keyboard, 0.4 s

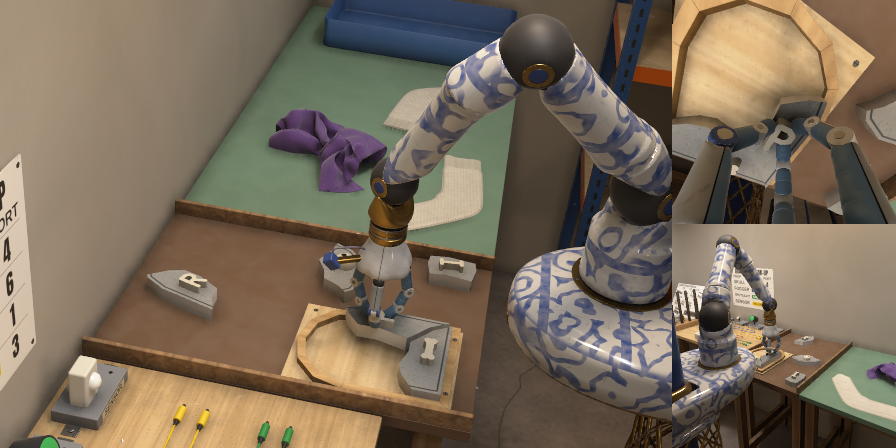R 157 1026 1383, 0 100 0, 21 0 98, 21, tips 0 -19 146, 16 9 146, -16 9 147. Base. Camera 1083, 5 53 85, 100 -9 0

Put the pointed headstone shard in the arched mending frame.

> d5 f5 w3 x15
